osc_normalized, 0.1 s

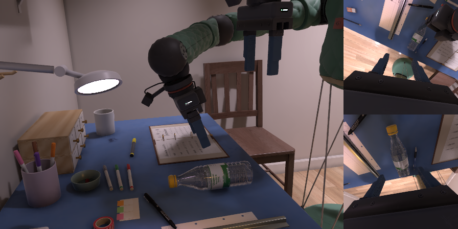R 787 320 152, -35 0 -94, -1 -100 0, 90. L 681 416 325, 0 0 -100, 24 -97 0, 61. Camera 950 974 409, -14 -95 -29, -99 16 -4

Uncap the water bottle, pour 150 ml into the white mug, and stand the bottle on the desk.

[-0.005, 0.003, -0.006, 0.000, 0.000, 0.000, -0.63, 0.001, -0.001, 0.000, 0.000, 0.000, 0.000, -0.12]
